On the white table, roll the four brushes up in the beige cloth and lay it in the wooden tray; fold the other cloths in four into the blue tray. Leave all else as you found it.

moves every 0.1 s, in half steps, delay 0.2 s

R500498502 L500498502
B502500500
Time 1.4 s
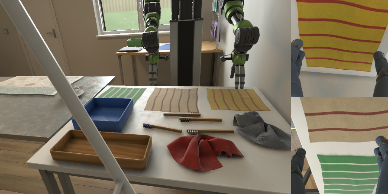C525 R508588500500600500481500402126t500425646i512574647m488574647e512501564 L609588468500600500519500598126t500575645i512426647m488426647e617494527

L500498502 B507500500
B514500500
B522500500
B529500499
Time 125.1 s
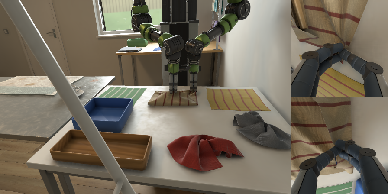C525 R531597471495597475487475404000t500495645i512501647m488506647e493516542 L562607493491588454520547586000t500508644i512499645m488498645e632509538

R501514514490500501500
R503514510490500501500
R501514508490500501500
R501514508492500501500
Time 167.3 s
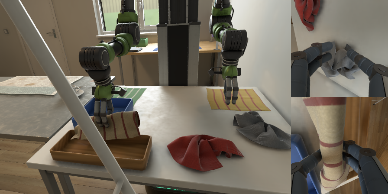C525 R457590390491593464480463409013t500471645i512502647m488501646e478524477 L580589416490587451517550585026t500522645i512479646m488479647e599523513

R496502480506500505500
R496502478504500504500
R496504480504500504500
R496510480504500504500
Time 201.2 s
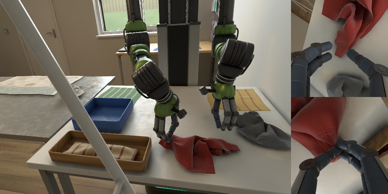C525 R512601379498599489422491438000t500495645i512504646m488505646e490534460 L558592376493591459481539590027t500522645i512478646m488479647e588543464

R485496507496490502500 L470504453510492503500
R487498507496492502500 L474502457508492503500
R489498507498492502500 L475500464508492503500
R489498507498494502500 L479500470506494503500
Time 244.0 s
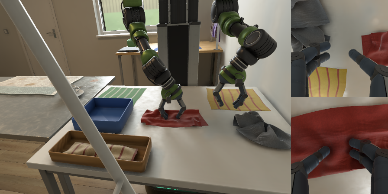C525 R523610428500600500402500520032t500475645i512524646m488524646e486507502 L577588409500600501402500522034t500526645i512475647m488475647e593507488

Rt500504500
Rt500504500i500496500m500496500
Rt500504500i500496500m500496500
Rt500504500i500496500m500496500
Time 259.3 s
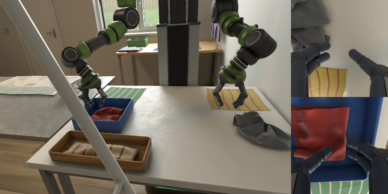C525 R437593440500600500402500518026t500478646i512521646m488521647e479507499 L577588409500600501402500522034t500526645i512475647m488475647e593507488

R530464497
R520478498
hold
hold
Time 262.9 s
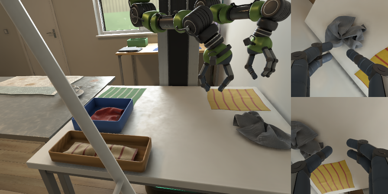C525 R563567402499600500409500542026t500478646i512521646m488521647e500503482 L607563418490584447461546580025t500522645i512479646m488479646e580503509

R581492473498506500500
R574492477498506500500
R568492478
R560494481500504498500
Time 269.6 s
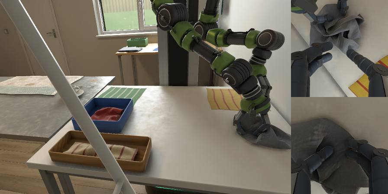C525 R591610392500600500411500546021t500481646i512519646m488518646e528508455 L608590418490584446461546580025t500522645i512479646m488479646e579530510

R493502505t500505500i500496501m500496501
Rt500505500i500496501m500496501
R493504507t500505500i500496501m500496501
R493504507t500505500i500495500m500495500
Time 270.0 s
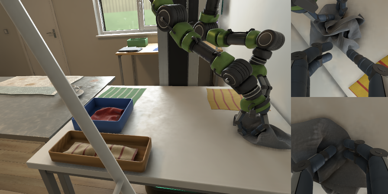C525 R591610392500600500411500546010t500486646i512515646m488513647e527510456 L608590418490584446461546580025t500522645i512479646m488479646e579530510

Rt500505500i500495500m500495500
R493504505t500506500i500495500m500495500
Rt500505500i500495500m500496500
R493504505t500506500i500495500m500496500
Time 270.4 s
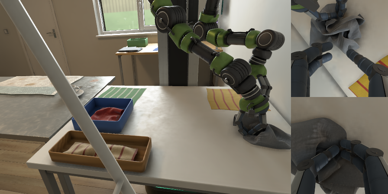C525 R591610392500600500411500546000t500492646i512509646m488507646e526511457 L608590418490584446461546580025t500522645i512479646m488479646e579530510

Ri500495500m500495500
R493504507i500495500m500495500
Rt500504499i500494500m500495500
Rt500507497i500496498m500496498
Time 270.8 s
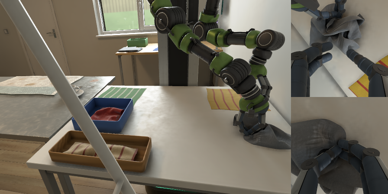C525 R591610392501600500411501546000t500495647i512506647m488504647e526511458 L608590418490584446461546580025t500522645i512479646m488479646e579530510

Rt500517491i500489494m500489494
Rt500525485i500482490m500482490
Rt500526483i500481489m500480489
hold
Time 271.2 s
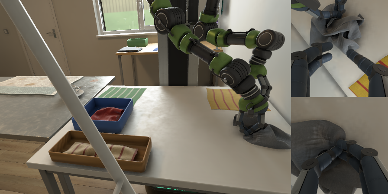C525 R590610392501600500411501546000t500498645i512503646m488502646e525512458 L608590418490584446461546580025t500522645i512479646m488479646e579530510

Ri500482490
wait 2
R486494503500496502500
R474484504500492502500
R461474504500490502500t500523486
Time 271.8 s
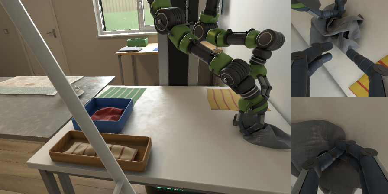C525 R590610392500600500411501546000t500500644i512502645m488501646e525512458 L608590418490584446461546580025t500522645i512479646m488479646e579530510

R455470506500488500500
R453476506500484500500
R453484506500480500500
R453490504500478500500
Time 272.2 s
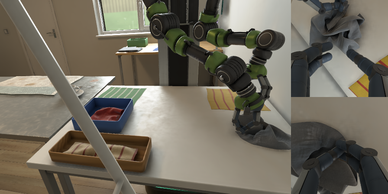C525 R584606393500600500409500541000t500500644i512502646m488501646e517519464 L608590418490584446461546580025t500522645i512479646m488479646e579530510

R453492504502476500500t500494501i500502501m500503501
R451492504502474500500
R451494504500472500500
R451494505500470500500t500502499i500498499m500498499
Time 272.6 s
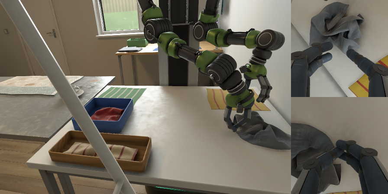C525 R576605393500600500404500528000t500497645i512503646m488503646e512522466 L608590418490584446461546580025t500522645i512479646m488479646e579530510

R451494505500470500500m500499499
R449496507500470500500t500500499i500499500m500501500
R447496507500470500500i500500501
R443498509500470500500i500499500
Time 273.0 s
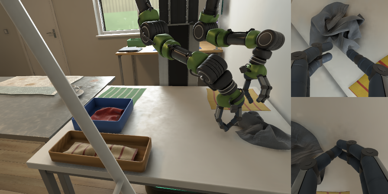C525 R568604394500600500401500511000t500496645i512503646m488503646e507524467 L608590418490584446461546580025t500522645i512479646m488479646e579530510

R441498511500468500500t500501500m500499500
R439498512500470500500i500499499
R434498514502470500500
R432500516502470500500i500500499m500501500
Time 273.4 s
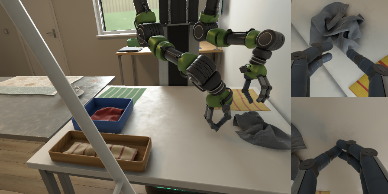C525 R558604395500600500400500493000t500495645i512503646m488503646e503526469 L608590418490584446461546580025t500522645i512479646m488479646e579530510

R430498514500470500500
R430500516500472502500
R432498514500474502500i500499500
R434498514500476502500
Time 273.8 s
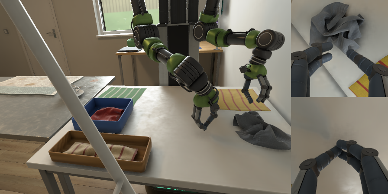C525 R547604397500600500403500475000t500496645i512504646m488503646e498528472 L608590418490584446461546580025t500522645i512479646m488479646e579530510

R436498514502476500500
R440500515502478500500i500499500
R443498511500480500500
R449500511500484500500
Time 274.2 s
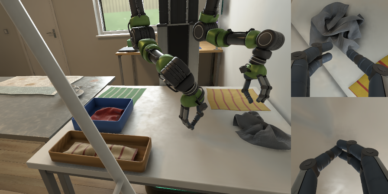C525 R536603400500600500408500461000t500496645i512504646m488503646e494529474 L608590418490584446461546580025t500522645i512479646m488479646e579530510

R457498510500486500500
R471498507t500500499
R486498503500494502500
R496500502
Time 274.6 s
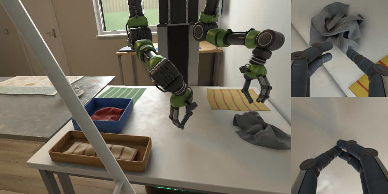C525 R527603401500600500412500452000t500496645i512504646m488503646e492530475 L608590418490584446461546580025t500522645i512479646m488479646e579530510

hold
Rt500501500
hold
R506496501500504500500t500499500i500501500m500502500
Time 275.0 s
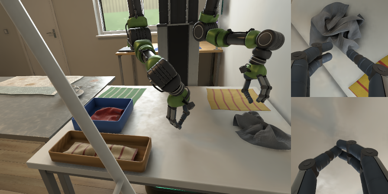C525 R526604401499600500413499451000t500495644i512503646m488503646e492530475 L608590418490584446461546580025t500522645i512479646m488479646e579530510

R514492499500508498500t500491501i500509501m500509501
R524488496500512498500t500483501i500515501m500516501
R533486495500514500500t500483501i500518501m500517501
R541484494500518500500i500512500m500512500
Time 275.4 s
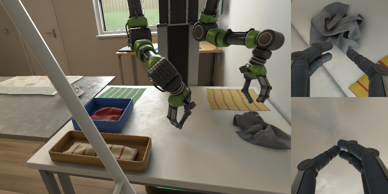C525 R528603401500600500411500454006t500487645i512510647m488511647e493530475 L608590418490584446461546580025t500522645i512479646m488479646e579530510

R545482494500520500500
R549482495500522500500
R553482493500524500500
R557484491498526498500t500501500m500499500
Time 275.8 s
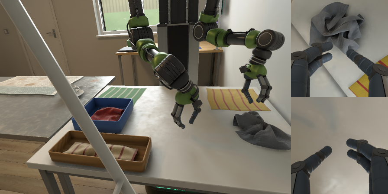C525 R536600399499600501407500464028t500477645i512522647m488522647e495529474 L608590418490584446461546580025t500522645i512479646m488479646e579530510

R561484492498526498500m500499500
R563486490498528498500
R565486490500528500500
R569490490500530500500
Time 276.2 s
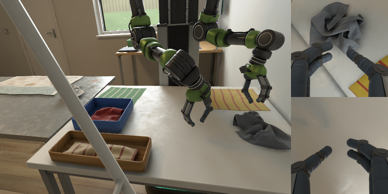C525 R546598398500600500402500479027t500477645i512522647m488522647e498529473 L608590418490584446461546580025t500522645i512479646m488479646e579530510

R571492491500530498500
R573496489498530498500
R578498487498530498500
R581502490498530496500
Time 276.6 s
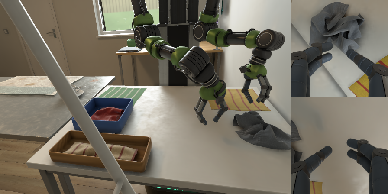C525 R558596395500600500400500497027t500477645i512522647m488521647e502527471 L608590418490584446461546580025t500522645i512479646m488479646e579530510

R585502490498530496500
R583504492498530496500
R581504492498528496500
R573506493498528496500
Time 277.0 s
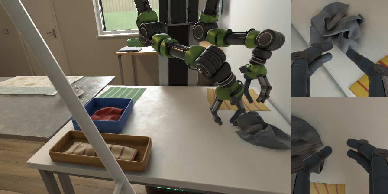C525 R573597393502600500401502515027t500477645i512522647m488521647e509524467 L608590418490584446461546580025t500522645i512479646m488479646e579530510

R565508494498526496500
R553510495498524496500
R541514496498518498500
R530522497498512498500
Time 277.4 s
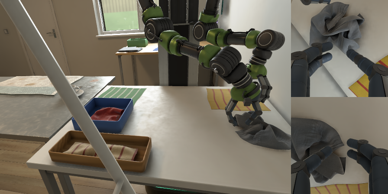C525 R585599392504600499405504530027t500477645i512522647m488521647e516520464 L608590418490584446461546580025t500522645i512479646m488479646e579530510

R522534498
R516544499
R510548499
R506538501
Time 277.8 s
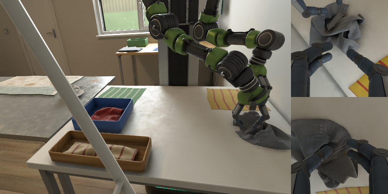C525 R589604391504600499407504535027t500477645i512522647m488521647e521516460 L608590418490584446461546580025t500522645i512479646m488479646e579530510

R502522502
hold
hold
hold
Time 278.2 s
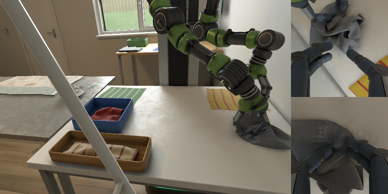C525 R590609390504600498407505535027t500477645i512522647m488521647e524511456 L608590418490584446461546580025t500522645i512479646m488479646e579530510

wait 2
R498500502
R498502502
R498506502
R500506502
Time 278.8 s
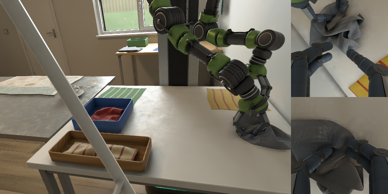C525 R590609391504600498407505535027t500477645i512522647m488521647e524511456 L608590418490584446461546580025t500522645i512479646m488479646e579530510

R500508502
hold
R498506504
R496504504
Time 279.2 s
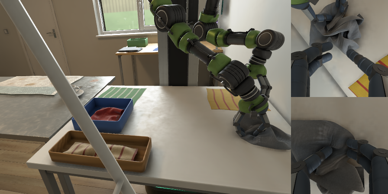C525 R591610390504600498407505535026t500478645i512521646m488521646e526508454 L608590418490584446461546580025t500522645i512479646m488479646e579530510

Ri500500501m500501501
hold
Rm500502501
Ri500501501
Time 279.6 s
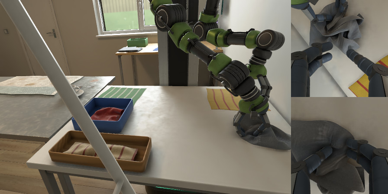C525 R591610390504600498407504535026t500478645i512521646m488521646e526509454 L608590418490584446461546580025t500522645i512479646m488479646e579530510

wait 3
Ri500502501m500503501
Rt500505500i500496500m500496500
hold
Rt500505500i500496500m500496500
R497502506t500505500i500496501m500496501
R497502506t500505500i500496501m500497501
R497504506t500505500i500496501m500496501
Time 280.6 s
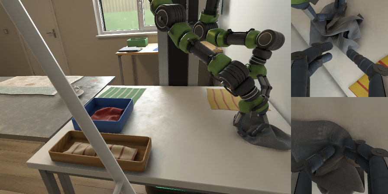C525 R590610390504600498407505535016t500483646i512516646m488516646e526509454 L608590418490584446461546580025t500522645i512479646m488479646e579530510

Rt500505500i500495500m500495500
Rt500505500i500495500m500495500
Rt500505500i500495500m500495500
Rt500505500i500496500m500496500
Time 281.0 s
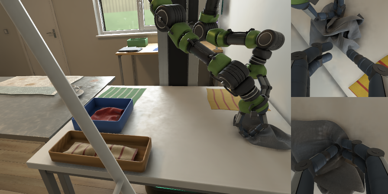C525 R591610390504600498407505535004t500489646i512510646m488510646e526509454 L608590418490584446461546580025t500522645i512479646m488479646e579530510

Rt500505500i500496500m500496500
R495506506t500505500i500496500m500496500
Rt500506500i500495500m500496500
Rt500500499i500495500m500495500
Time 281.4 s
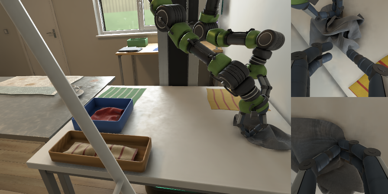C525 R591610390505600498407505535000t500494646i512507647m488507647e526509454 L608590418490584446461546580025t500522645i512479646m488479646e579530510

Rt500500499i500494499m500494499
R495506506t500508497i500495498m500495498
R495504506t500518492i500489494m500490494
Rt500526486i500483491m500484491
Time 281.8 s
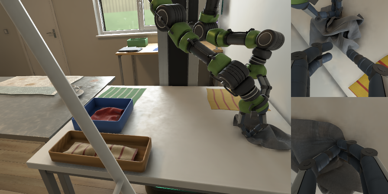C525 R591610390505600498407505535000t500493646i512504647m488504647e526509454 L608590418490584446461546580025t500522645i512479646m488479646e579530510

Rt500525484i500481489m500482489
Ri500482490m500483490
R497502506t500521487m500483491
R497504506t500520487
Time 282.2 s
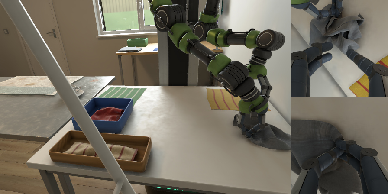C525 R590610390505600498407505535000t500500643i512502646m488502645e526509455 L608590418490584446461546580025t500522645i512479646m488479646e579530510

hold
hold
R498504504
hold
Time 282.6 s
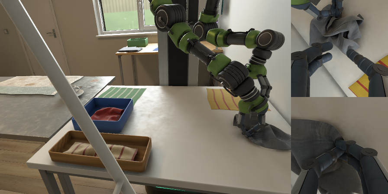C525 R590610390505600498407505535000t500500643i512502645m488502645e526509454 L608590418490584446461546580025t500522645i512479646m488479646e579530510

hold
hold
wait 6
R498494504
R495488506
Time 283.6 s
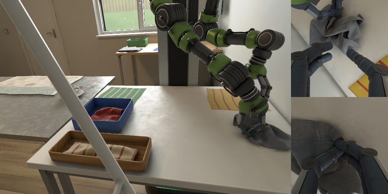C525 R591610390505600498407505535000t500500643i512502645m488502645e526508454 L608590418490584446461546580025t500522645i512479646m488479646e579530510

R493480505
R491474505
R491474505
R492476503
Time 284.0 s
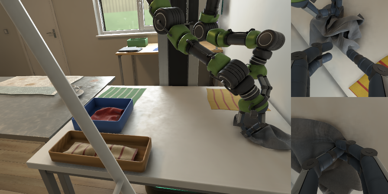C525 R590608390504600498407505535000t500500643i512502645m488502645e523513458 L608590418490584446461546580025t500522645i512479646m488479646e579530510

R496484502
hold
Rt500504498i500495498m500495498
R498498502
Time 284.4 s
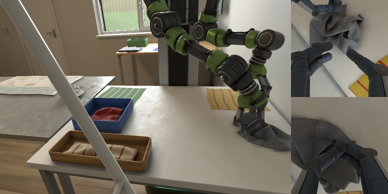C525 R589605391504600498407505535000t500500643i512502645m488502645e521515460 L608590418490584446461546580025t500522645i512479646m488479646e579530510

hold
hold
Rt500504497i500496498m500497498
Rt500501499i500499499m500499499
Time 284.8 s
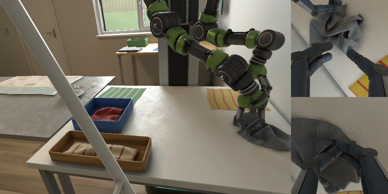C525 R589605391504600498407505535000t500498644i512503646m488503646e521515460 L608590418490584446461546580025t500522645i512479646m488479646e579530510

Rt500499500i500500499m500500499
Rt500499500i500501500m500501500
Ri500499500m500499500
R493500505i500499500m500499500
R485502511502498504500
R479506514501498506500
R481510514503496508500
R485516513501496506500
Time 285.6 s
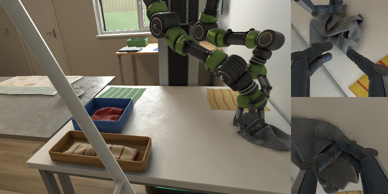C525 R588606391503600499406503535000t500496644i512503646m488504646e520516461 L608590418490584446461546580025t500522645i512479646m488479646e579530510

R491520507502496504500i500500499
R496516504i500501500
R498510502
R498502502
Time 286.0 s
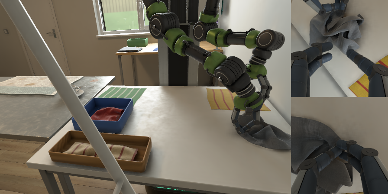C525 R585608393500600500406500533000t500496644i512503646m488504646e521516460 L608590418490584446461546580025t500522645i512479646m488479646e579530510

hold
Rm500501500
Rm500501500
Rm500501500
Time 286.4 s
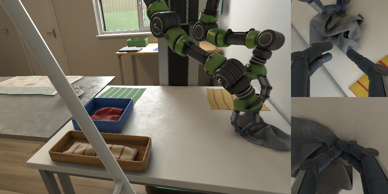C525 R585609393500600500405500533000t500496644i512504646m488504646e521515460 L608590418490584446461546580025t500522645i512479646m488479646e579530510

R500500502m500499500
R500502502m500499500
R498504502
R498504502t500502500i500499500
R498504504t500511495i500493497m500493497
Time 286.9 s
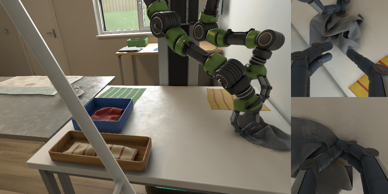C525 R585610393500600500405500533000t500496644i512504646m488504646e521515459 L608590418490584446461546580025t500522645i512479646m488479646e579530510

R498504504t500519489i500486493m500486493
R489504505500498500500t500522486i500482490m500482490
R479502506500496500500i500483491m500483491
R469502507500494500500t500519488
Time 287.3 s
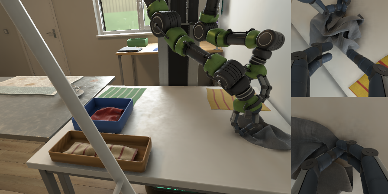C525 R585610393500600500405500532000t500500643i512502645m488502645e521515459 L608590418490584446461546580025t500522645i512479646m488479646e579530510

R461502508500494500500i500484492
R457502510500492500500
R453502510500492500500t500519488
R449502511500490500500
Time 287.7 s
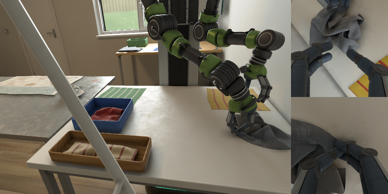C525 R580611394500600500404500529000t500501642i512501645m488502645e516519462 L608590418490584446461546580025t500522645i512479646m488479646e579530510

R447502511500490500500
R443502511500490500500
R441504511500488500500
R439504512500488500500
